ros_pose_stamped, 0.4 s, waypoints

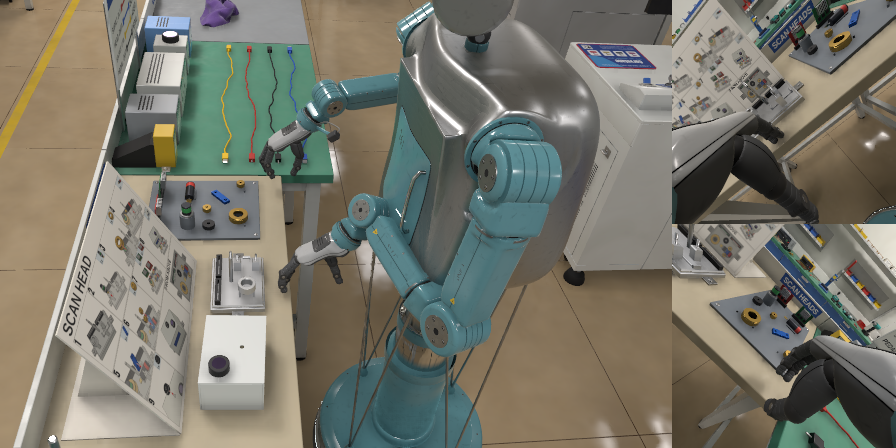R 307 -363 854, 0 0 -100, 100 0 0, 38, tips 15 20 124, 24 73 125, 6 73 125. L 282 -16 815, -2 0 -100, -100 0 2, 96, tips 15 12 123, 21 -106 124, 4 -107 125. Base. Camera 479 917 1775, -19 -74 -64, -98 17 9
right_pose: {position: {x: 0.3065, y: -0.3631, z: 0.8543}, orientation: {x: 0.707, y: 0.707, z: 0.000, w: 0.001}}
right_gripper: {position: 0.0377}
right_thumb: {thumb_x: 0.0152, thumb_y: 0.0204, thumb_z: 0.1241}
right_index: {index_x: 0.0239, index_y: 0.0732, index_z: 0.1254}
right_middle: {middle_x: 0.0061, middle_y: 0.0729, middle_z: 0.1253}
left_pose: {position: {x: 0.2816, y: -0.0158, z: 0.8151}, orientation: {x: 0.709, y: -0.705, z: -0.005, w: 0.007}}
left_gripper: {position: 0.0960}
left_thumb: {thumb_x: 0.0152, thumb_y: 0.0121, thumb_z: 0.1231}
left_index: {index_x: 0.0212, index_y: -0.1056, index_z: 0.1242}
left_middle: {middle_x: 0.0041, middle_y: -0.1073, middle_z: 0.1253}
base: {forward: 0.0000, left: 0.0000, turn_left: 0.000}

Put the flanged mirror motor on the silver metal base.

right_pose: {position: {x: 0.3632, y: -0.3328, z: 0.9053}, orientation: {x: 0.698, y: 0.717, z: -0.002, w: -0.005}}
right_gripper: {position: 0.0379}
right_thumb: {thumb_x: 0.0153, thumb_y: 0.0200, thumb_z: 0.1245}
right_index: {index_x: 0.0239, index_y: 0.0733, index_z: 0.1254}
right_middle: {middle_x: 0.0060, middle_y: 0.0730, middle_z: 0.1254}
left_pose: {position: {x: 0.2777, y: -0.0156, z: 0.8067}, orientation: {x: 0.706, y: -0.707, z: -0.019, w: 0.020}}
left_thumb: {thumb_x: 0.0152, thumb_y: 0.0119, thumb_z: 0.1231}
left_middle: {middle_x: 0.0041, middle_y: -0.1112, middle_z: 0.1252}
